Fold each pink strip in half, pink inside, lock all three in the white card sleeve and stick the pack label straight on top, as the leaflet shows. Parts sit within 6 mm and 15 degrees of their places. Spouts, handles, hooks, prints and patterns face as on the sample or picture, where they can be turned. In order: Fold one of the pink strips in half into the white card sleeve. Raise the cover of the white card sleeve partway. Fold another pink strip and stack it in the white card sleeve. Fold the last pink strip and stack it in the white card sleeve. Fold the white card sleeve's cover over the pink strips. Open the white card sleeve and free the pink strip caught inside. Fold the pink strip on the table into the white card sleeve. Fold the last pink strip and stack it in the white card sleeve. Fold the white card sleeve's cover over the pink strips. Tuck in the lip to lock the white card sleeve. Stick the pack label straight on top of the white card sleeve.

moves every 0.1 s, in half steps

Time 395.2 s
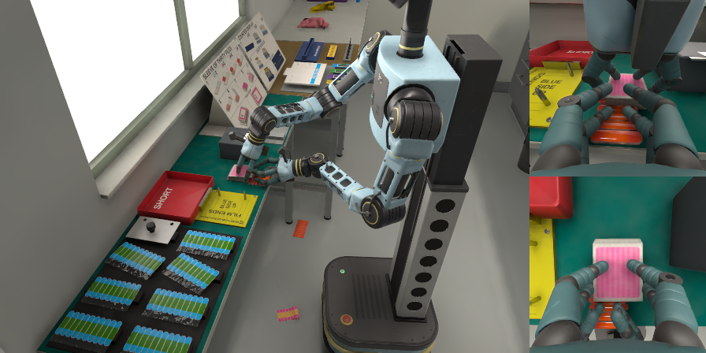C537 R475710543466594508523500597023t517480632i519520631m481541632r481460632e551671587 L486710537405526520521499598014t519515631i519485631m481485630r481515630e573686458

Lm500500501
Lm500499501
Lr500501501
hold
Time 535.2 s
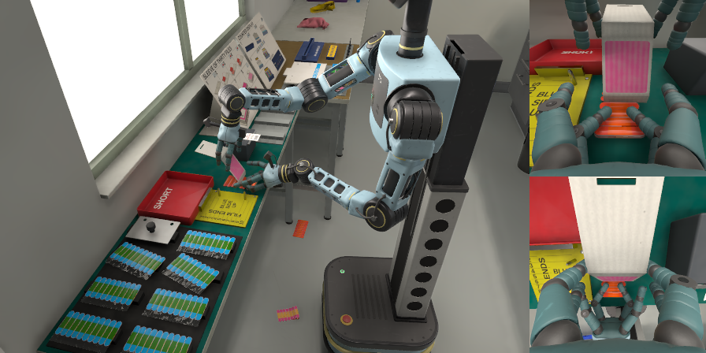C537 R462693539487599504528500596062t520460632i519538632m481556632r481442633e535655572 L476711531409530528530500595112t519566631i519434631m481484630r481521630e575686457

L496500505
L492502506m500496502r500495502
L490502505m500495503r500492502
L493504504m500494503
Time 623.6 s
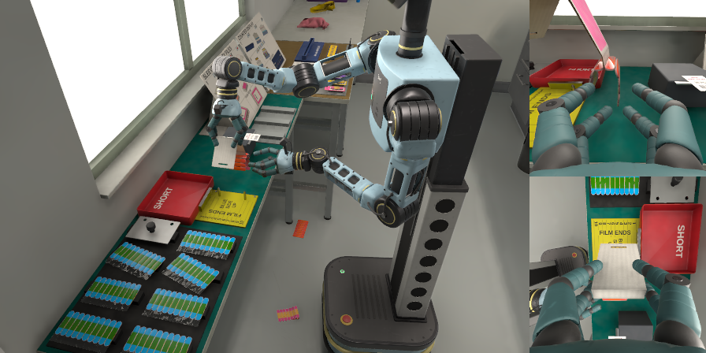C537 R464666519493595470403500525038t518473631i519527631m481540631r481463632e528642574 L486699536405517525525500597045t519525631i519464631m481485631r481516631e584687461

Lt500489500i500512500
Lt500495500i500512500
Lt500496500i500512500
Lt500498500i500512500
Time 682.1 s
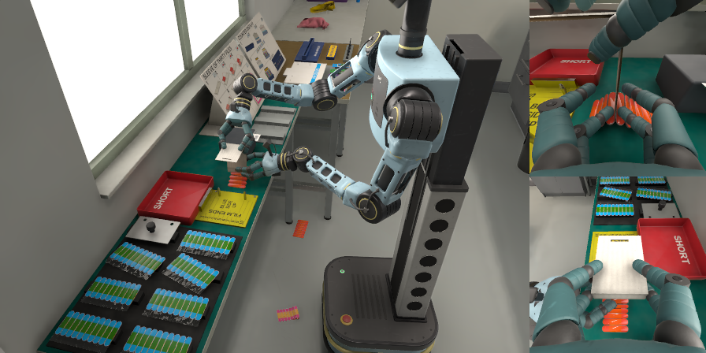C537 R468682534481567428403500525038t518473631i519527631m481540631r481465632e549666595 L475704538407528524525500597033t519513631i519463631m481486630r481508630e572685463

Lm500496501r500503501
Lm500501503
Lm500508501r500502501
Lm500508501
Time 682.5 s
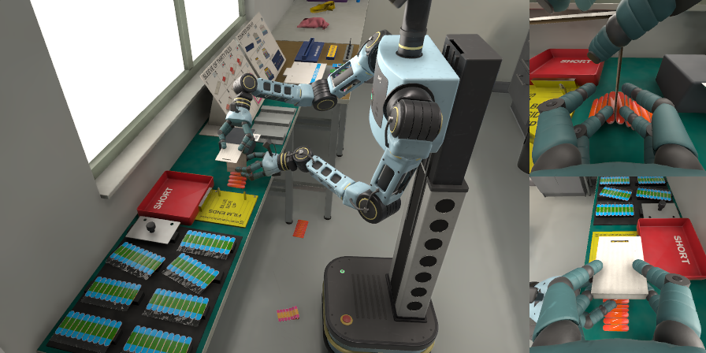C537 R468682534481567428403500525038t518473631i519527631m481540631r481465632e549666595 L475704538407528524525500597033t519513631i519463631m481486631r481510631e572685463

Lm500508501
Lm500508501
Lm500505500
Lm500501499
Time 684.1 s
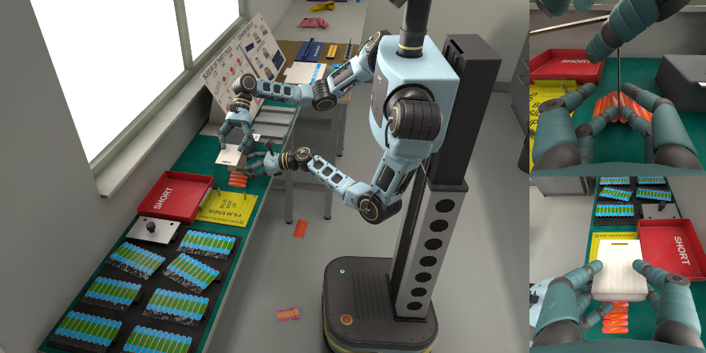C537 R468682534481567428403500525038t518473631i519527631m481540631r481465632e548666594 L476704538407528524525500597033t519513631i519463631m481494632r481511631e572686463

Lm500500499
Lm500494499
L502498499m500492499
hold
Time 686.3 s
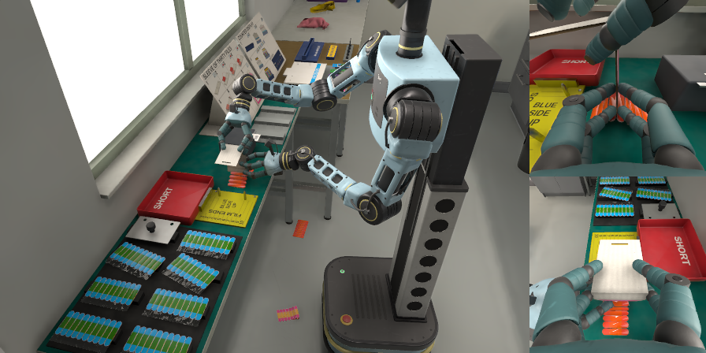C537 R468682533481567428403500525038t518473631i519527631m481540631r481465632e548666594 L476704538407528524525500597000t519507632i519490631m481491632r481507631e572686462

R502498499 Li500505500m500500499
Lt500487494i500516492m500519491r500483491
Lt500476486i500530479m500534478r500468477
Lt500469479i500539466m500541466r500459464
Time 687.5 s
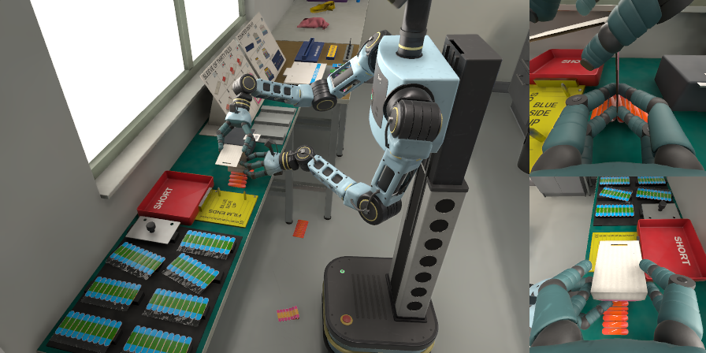C537 R468682533481567428403500525063t518458632i519537632m481547631r481457632e548666594 L476704538407528524525500597000t519505630i519494631m481494630r481505630e572686462

Ri500509499m500501500r500496499
Rm500498500r500499499
Rm500496501
Rr500502500
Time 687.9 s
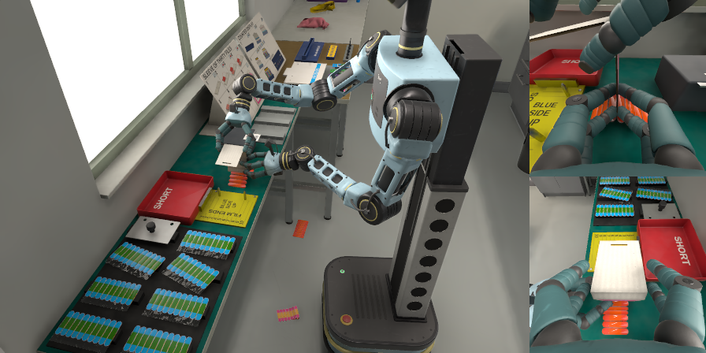C537 R468682533481567428403500525075t518455631i519546631m481551631r481452631e548666594 L476704538407528524525500597000t519505630i519494631m481494630r481505630e572686462

Rm500498500
hold
hold
R503496509502500501500
R504492520504502499500
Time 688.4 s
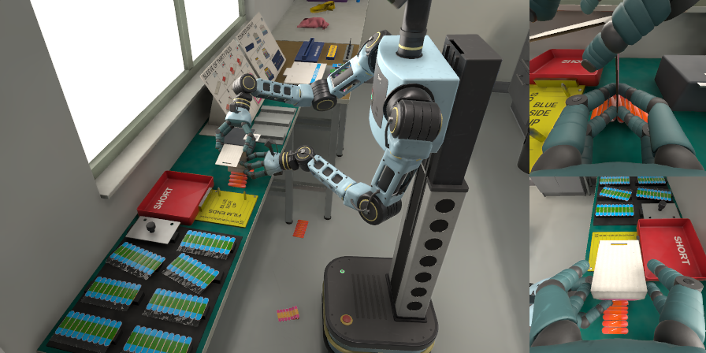C537 R468682534481567428403500525076t518455631i519547631m481548631r481453631e548666594 L476704538407528524525500597000t519505630i519494631m481494630r481505630e572686462

R506490529
R507490531504502499500
R507490531504502499500
R507488531507504498500
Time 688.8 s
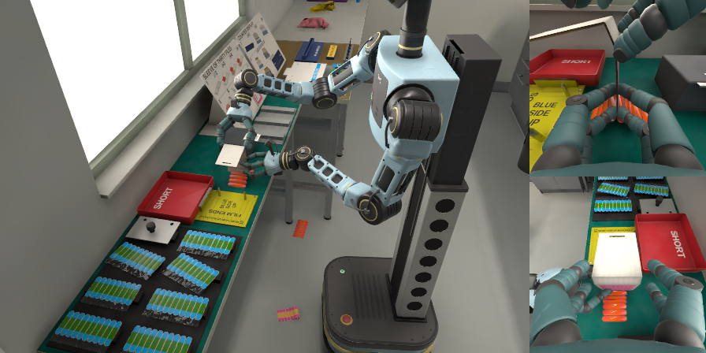C537 R469680540481569431404500527076t518455631i519547631m481548631r481453631e549666597 L476704538407528524525500597000t519505630i519494631m481494630r481505630e572686462

R507488533507504498500 L501504498
R505490531507504498500 L501508496t500473482i500538466
R495496524511510497500 L501512496
R485504516516518496500 L501512496
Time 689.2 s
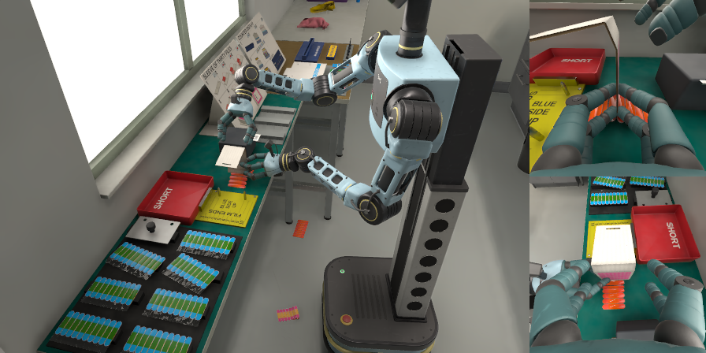C537 R469679545479573435405500531076t518455631i519547631m481548631r481453631e550665600 L476705538407528524525500597000t519505630i519494631m481494630r481505630e572686462

R478510510518524495500 L501514496
R475512507519526493500 L501512496
R473514506519526493500 L500510492
R472514508521526494500 L501510490
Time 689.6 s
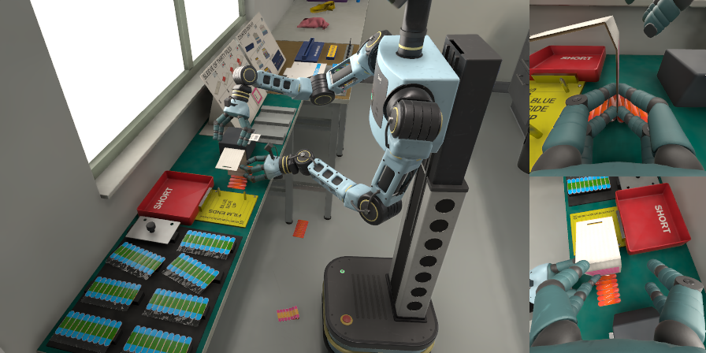C537 R464682547474580447410500544076t518455631i519547631m481549631r481453631e547663599 L476707537407528524525500597000t519505630i519494631m481494630r481505630e572686462

R472514508521526494500 L500508487
R472512508521526494500 L500506487
R473512506520526496500 L498506485
R472514508520526496500 L498506485
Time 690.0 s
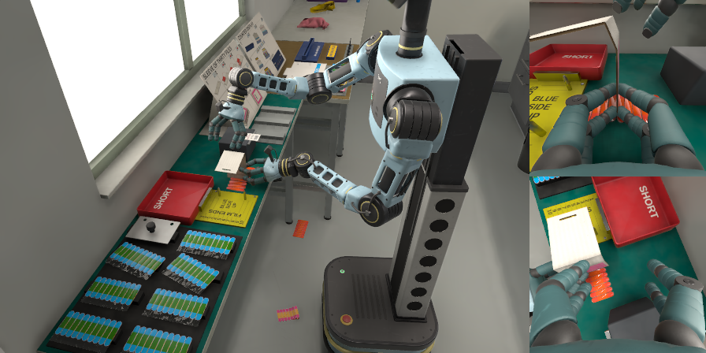C537 R459684549470587461418497557076t518455631i519547631m481549631r481453631e544660597 L476709535407528524525500597000t519505630i519494631m481494630r481505630e572686461

R472514508520528496500 L498506487
R475512507518526495500 L500506487
R484508505514518496500
hold
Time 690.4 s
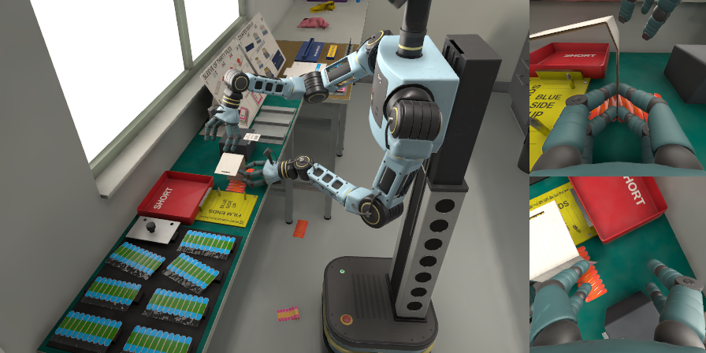C537 R455687550468591473426493567076t518455631i519547631m481549631r481453631e540658593 L475709533407528524525500597000t519505630i519494631m481494630r481505630e573686459

hold
R500498500
hold
hold
hold
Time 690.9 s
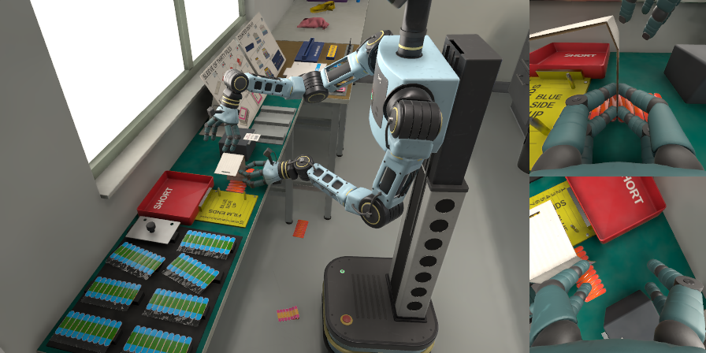C537 R454687550468591474426493567076t518455631i519547631m481549631r481453631e540657593 L475710533407528524525500597000t519505630i519494631m481494630r481505630e573686459

hold
hold
Rt500508500i500492500m500491500r500493500
Rt500518500i500487500m500487500r500495500
Rt500515501i500490501m500489501r500490498
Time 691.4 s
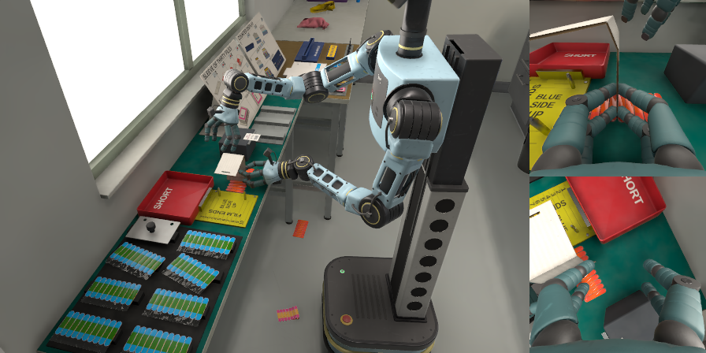C537 R454687550468591474426493567058t518466632i519540631m481541631r481449631e540657593 L475710533407528524525500597000t519505630i519494631m481494630r481505630e573686459

Rt500513501i500492501m500492501r500491498
Rt500512500i500493501m500493501 Lt500473483i500538465r500461466
Rt500513500i500493501m500492501r500495500
Rt500513499i500492501m500492501r500496500
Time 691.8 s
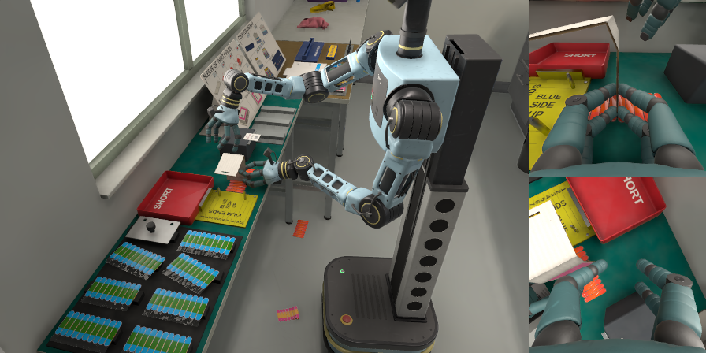C537 R454687550468591474426493567038t518478632i519533632m481533632r481441630e540657593 L475710533407528524525500597000t519505630i519494630m481494630r481505630e573686459

Rt500511499i500492501m500492501r500496500
Ri500492500m500492500r500495499
Ri500491500m500491500r500495500
Ri500491499m500491499r500495499
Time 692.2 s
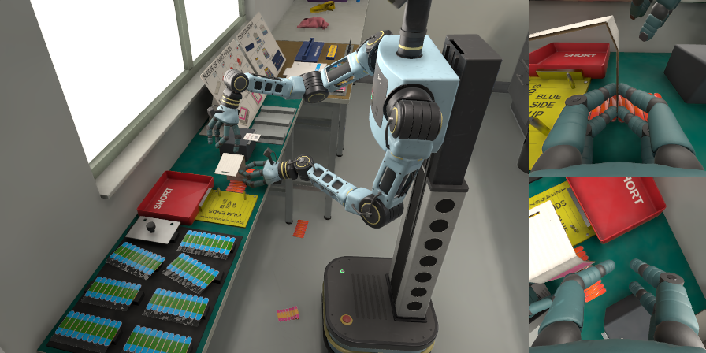C537 R454687550468591474426493567019t518489631i519524633m481525633r481436630e540657593 L475710533407528524525500597000t519505630i519494630m481494630r481505630e573686459

Ri500491499m500491499r500496499
Ri500491499m500491499r500495499
Ri500492499m500492499r500495499
Rm500494499
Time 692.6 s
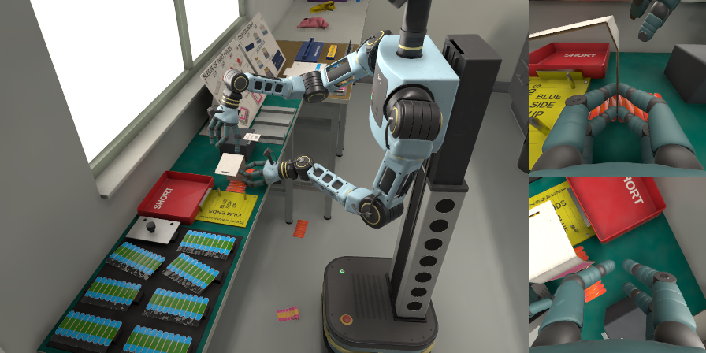C537 R454687550468591474426493567007t518489631i519513632m481514632r481430628e540657593 L475710533407528524525500597000t519505630i519494630m481494630r481505630e573686459

Rr500495498
Rr500495498
Rr500495498
Rr500495498
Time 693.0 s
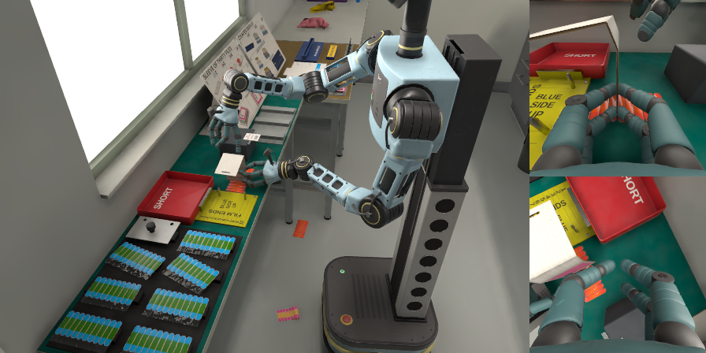C537 R454687550468591474426493567005t518489631i519511631m481511631r481424626e540657593 L475710533407528524525500597000t519505630i519494630m481494630r481505630e573686459

Rr500496498
hold
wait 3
R493514502502504499500
R484528504505508497500
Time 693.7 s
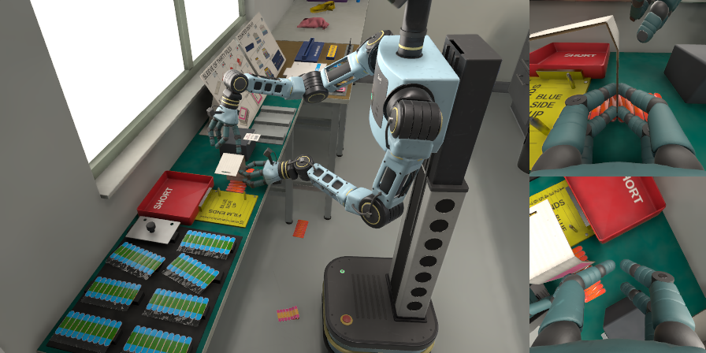C537 R454688551468592475427493568005t518489631i519511631m481511631r481421625e540657593 L475710533407528524525500597000t519505630i519494630m481494630r481505630e573686459

R477538506507510496500
R475540507507510496500
R473540506507510496500
R472540508507510496500 Lt500474484i500539464m500539467
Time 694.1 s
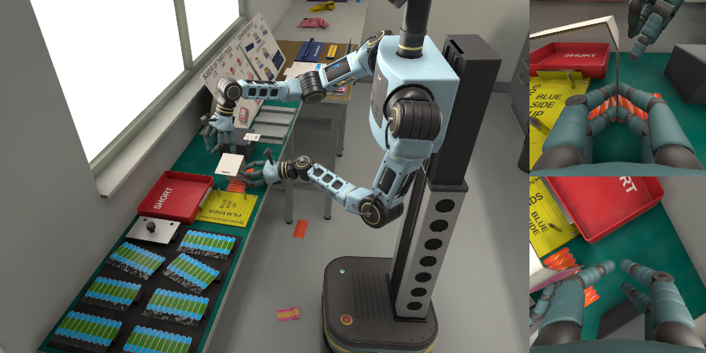C537 R450694552470593480430492571005t518489631i519511631m481511631r481421625e537656589 L475710533407528524525500597000t519505630i519494630m481494630r481505630e573686459

R472540508507510496500
R477540508507508496500
R484536504505506497500
R494532498
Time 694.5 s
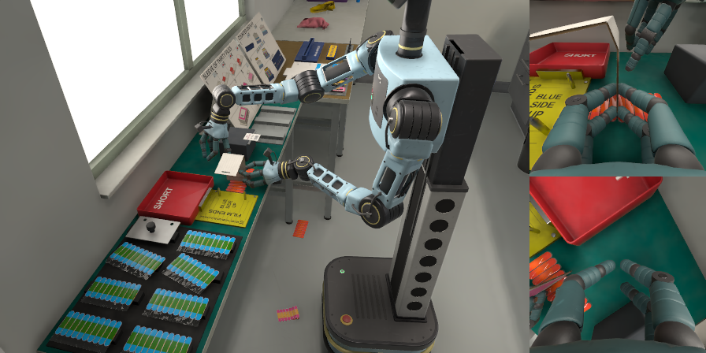C537 R445702554471595485434492574005t518489631i519511631m481511631r481421625e534653584 L475710533407528524525500597000t519505630i519494630m481494630r481505630e573686459

R499528496
R502526494
R502526494
R504528495
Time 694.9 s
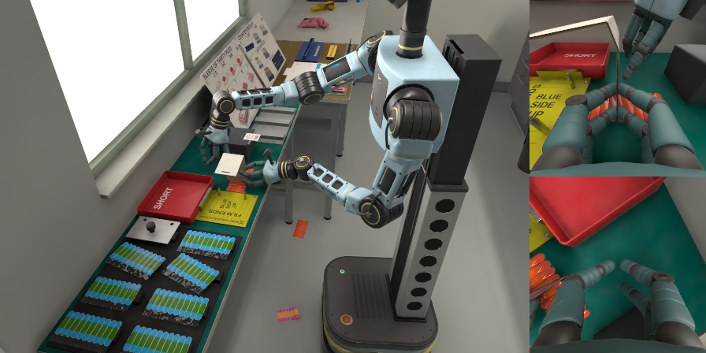C537 R445707553471595485434491575005t518489631i519511631m481511631r481421625e534653582 L475710533407528524525500597000t519505630i519494630m481494630r481505630e573686459

R504528495
R504526495
R503518497
hold
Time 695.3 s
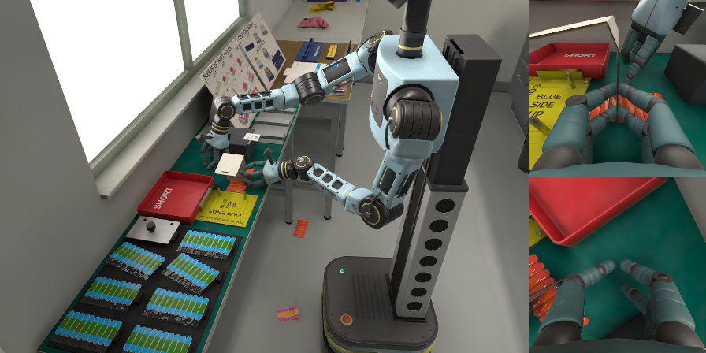C537 R445711552471595485434491575005t518489631i519511631m481511631r481421625e534654580 L475710533407528524525500597000t519505630i519494630m481494630r481505630e573686459

R502502499
hold
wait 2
R502500499501500502500
R502504499
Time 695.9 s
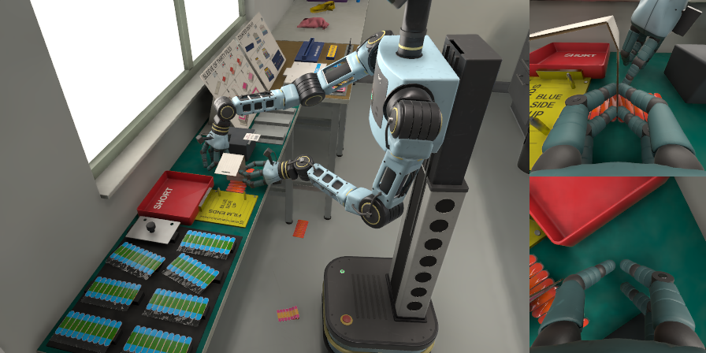C537 R445711552471595486434491575005t518489631i519511631m481511631r481421625e535654580 L475710533407528524525500597000t519505630i519494630m481494630r481505630e573686459

R502506499501500504500
R502508499500500506500
R502508501500500506500 L502502499
R502508499500500506500
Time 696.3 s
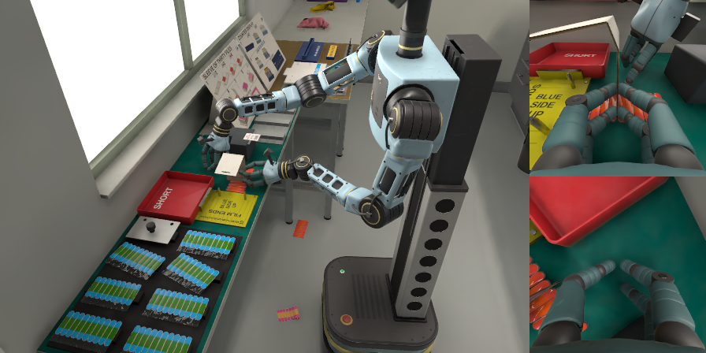C537 R445713552468594486434489575005t518489631i519511631m481511631r481421625e536656581 L475710533407528524525500597000t519505630i519494630m481494630r481505630e573686459

hold
hold
hold
Rr500501501 L498502499
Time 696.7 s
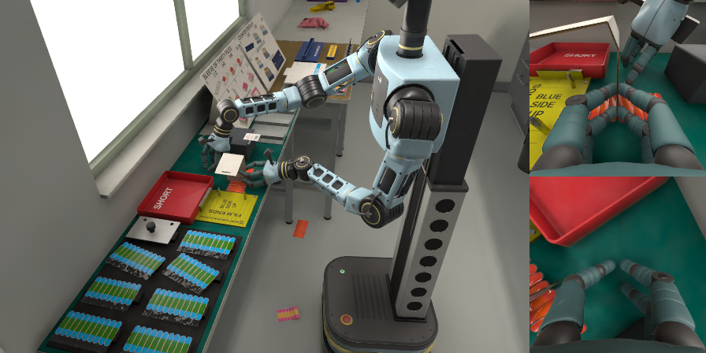C537 R445713552467593486434488575005t518489631i519511631m481511631r481421625e536656581 L475710533407528524525500597000t519505630i519494630m481494630r481505630e573686459

L496500501
L494500500
L493500502
L491500501
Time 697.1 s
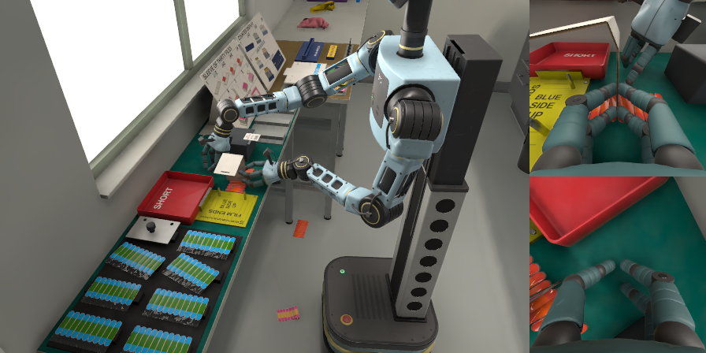C537 R445713552467593486434488575005t518489631i519511631m481511631r481422626e536656581 L475710533407528524525500597000t519505630i519494630m481494630r481505630e572686460

Rr500499499 L489500503
Rr500498498 L487500502
Rr500496497 L487500502
Rr500493495 L487500502
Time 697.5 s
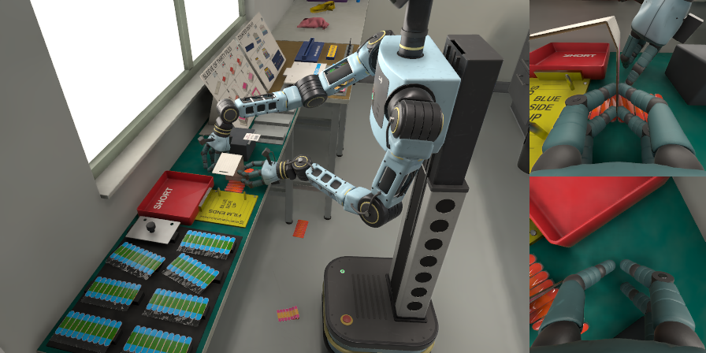C537 R445713552467593485435488575005t518489631i519511631m481511631r481425626e536656581 L474710533407528524525500597000t519505630i519494630m481494630r481505630e572686460

R502504501r500490493 L486500504
Rr500488493 L484500504
Rr500489493 L484500504
Rr500490494
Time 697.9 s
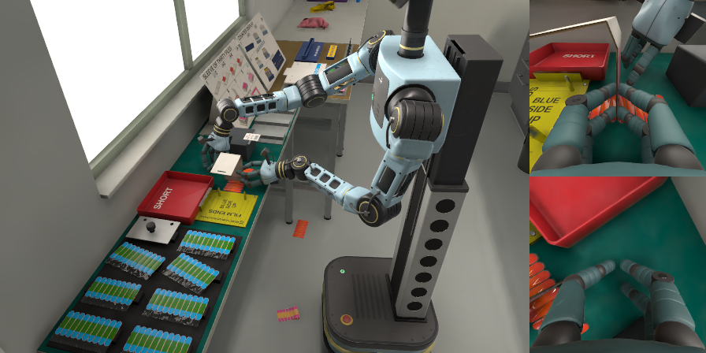C537 R444712552466593486435488575005t518489631i519511631m481511631r481426627e536656581 L473710534407528524525500597000t519505630i519494630m481493630r481504630e571686461

Rr500487492
Rr500486491
hold
Rr500484489
hold
Rr500483488 Li500540461m500541465r500461465
R505506497 L489502503
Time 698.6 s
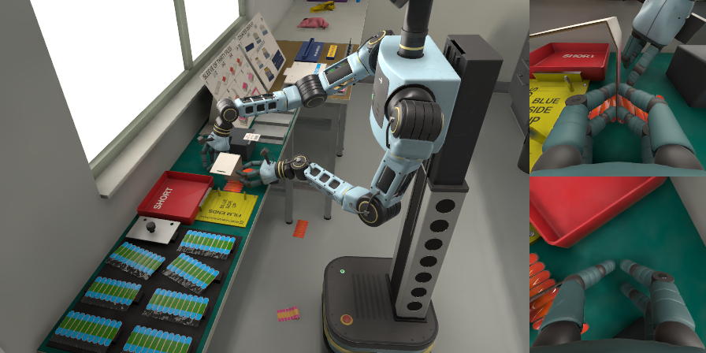C537 R444712552466593486435488575005t518489631i519511631m481511631r481426627e536656581 L473710534407529524525500597000t519505630i519494630m481493630r481504630e571686461

R505508497 L486502504t500473483i500541460m500541464
Rr500484490 Lt500470478i500539465r500460464
R506508495r500486491 L484500505
hold
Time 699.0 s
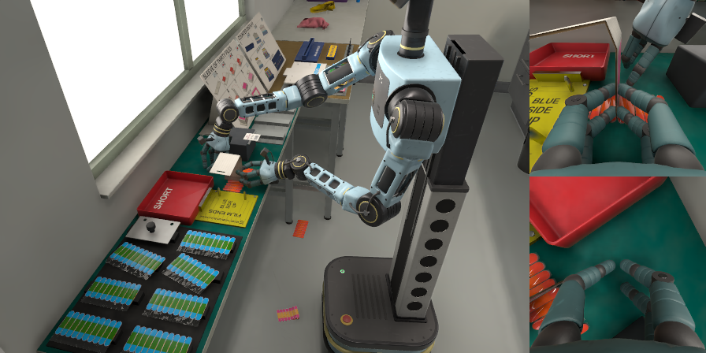C537 R444712552466593486435488575005t518489631i519511631m481511631r481426627e536656581 L473710534407529524525500597000t519504630i519494630m481493630r481504630e570686461

Rr500485490 L482500505
R505510497 L482502505
L481502507
L481500507
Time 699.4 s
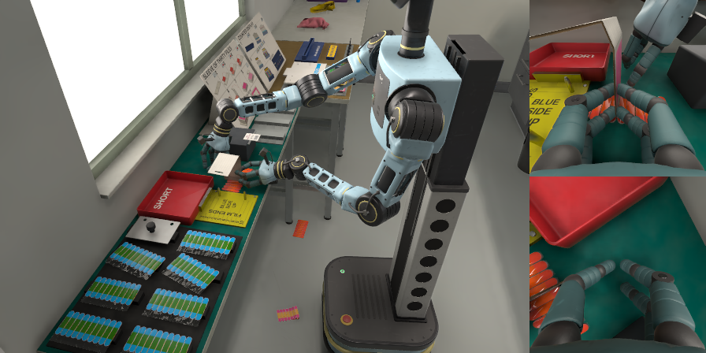C537 R444712552467593485435488575005t518489631i519511631m481511631r481428628e536655581 L472710534407529524525500597000t519504630i519493631m481493630r481504630e570685461

hold
hold
hold
hold
hold
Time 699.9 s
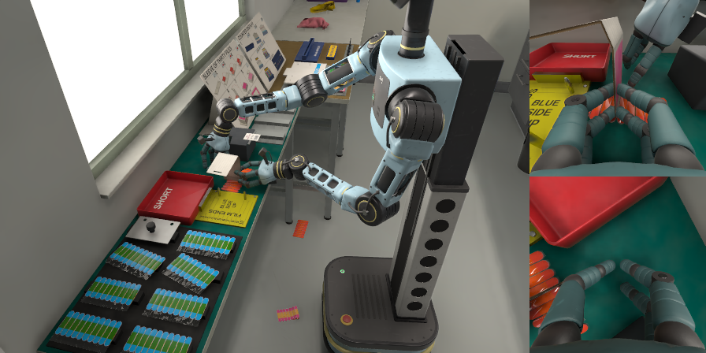C537 R444712552467593485435488575005t518489631i519511631m481511631r481429628e536655581 L472710533407529524525500597000t518504629i519493631m481493631r481503629e570685461

R505508497 L492500506
R505506497 L499500504
R505504497 L506500502
R507502498502498501500 L512500502
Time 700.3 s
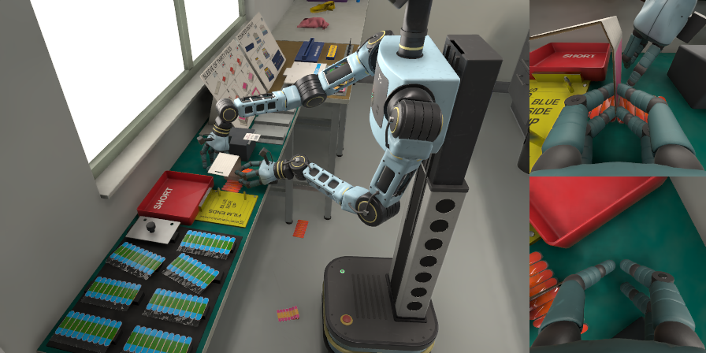C537 R444712552467593485435488575005t518489631i519511631m481511631r481427627e536656581 L472710534407529524525500597000t519504629i519493631m481493631r481504630e570686461

R507498498 L517498499
R507494498 L520498498
R507484498 L516494496
R506472500r500490494 L509492499
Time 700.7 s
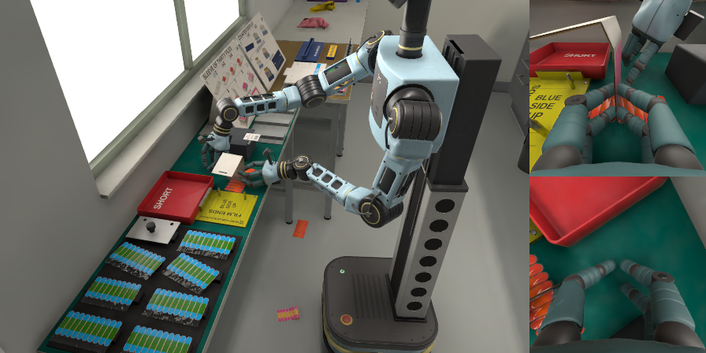C537 R445711552467593486434488574005t518489631i519511631m481511631r481416621e536656582 L475710533407528524525500597000t519504629i519493631m481493631r481504630e573686460

R504466501r500496498 L502490499
R504464501r500503503 L502490501
R506470500r500510507 L500486500
R511478497 L500484500
